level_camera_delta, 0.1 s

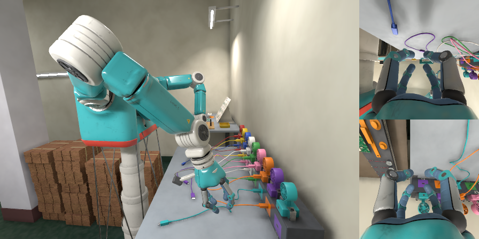R 99 331 454, 34 94 0, 68 -25 69, 34, tips 0 -24 123, 24 0 123, 0 24 123, -24 0 123. L 63 378 990, -26 69 -68, 83 52 21, 28, tips 0 21 123, 21 0 123, 0 -21 123, -21 0 123. Base. Camera 465, -1 19 98, 100 5 0

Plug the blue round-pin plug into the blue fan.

R500500500500500500499i501500500m500501500r500500499 L466509506502520499501t500500500i500500500m500499500r499500500 B500500500
